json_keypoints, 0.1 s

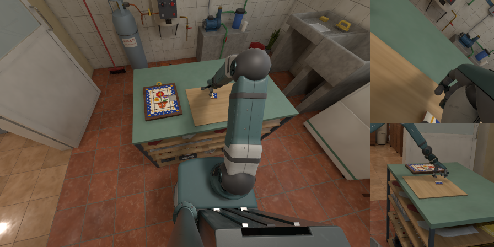R 674 -19 38, 1 -4 -100, 100 0 1, 32, tips 15 14 109, 15 80 109, 6 44 75. Base. Camera 7 172 723, 50 -1 -87, -2 -100 0
{"arm": {"points": [673.4, -13.6, 158.0, 647.9, -18.7, 38.0, 700.3, -18.5, 38.3], "thumb": [15.4, 14.4, 109.2], "index": [15.3, 80.1, 109.5], "middle": [6.5, 43.6, 74.6]}, "base": [0.0, 0.0, 0.000]}

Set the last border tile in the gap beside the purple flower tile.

{"arm": {"points": [660.8, -40.2, 151.9, 634.1, -47.0, 32.1, 686.7, -47.9, 32.0], "thumb": [15.4, 14.3, 109.2], "index": [15.1, 80.1, 109.4], "middle": [6.5, 43.6, 74.7]}}
